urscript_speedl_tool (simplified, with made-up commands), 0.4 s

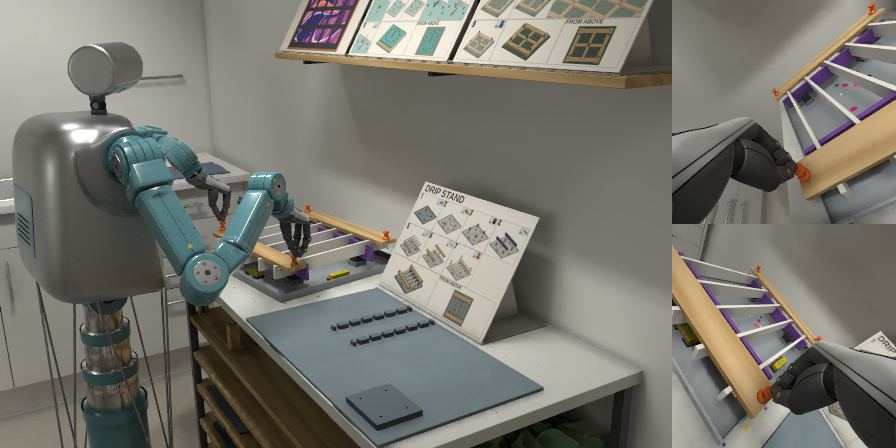R -115 563 1670, 1 100 1, 62 -1 78, 0, tips 14 44 123, 22 49 125, 5 49 124. L -356 557 1989, 1 100 0, -69 1 -73, 0, tips 13 -45 122, 21 -49 125, 4 -49 125. Base. Camera 687, -1 28 96, 100 2 0

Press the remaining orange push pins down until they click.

right: speedl(in_tool([0.002, -0.001, -0.013, 0.00, 0.00, 0.00]), a=5)
right: rq_move(255)
right: set_thumb([0.000, 0.000, 0.000])
right: set_index([0.000, 0.000, 0.000])
right: set_middle([0.000, 0.000, 0.000])
left: speedl(in_tool([-0.002, 0.002, 0.016, 0.00, 0.00, 0.00]), a=5)
left: rq_move(255)
left: set_thumb([0.000, 0.000, 0.000])
left: set_index([0.000, 0.000, 0.000])
left: set_middle([0.000, 0.000, 0.000])
set_base([0.000, 0.000, 0.000])
